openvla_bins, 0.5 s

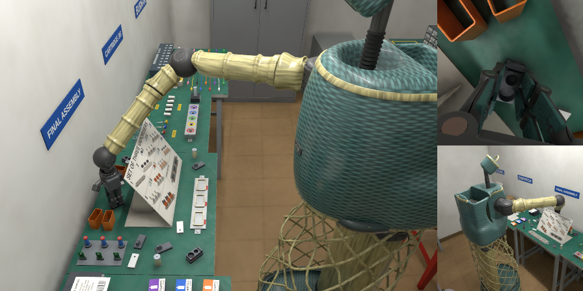R -440 231 1471, 0 80 60, -64 -46 62, 26. Base. Camera 1104, 0 -80 -60

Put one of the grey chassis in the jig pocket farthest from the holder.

128 102 108 128 148 143 36 128 128 128
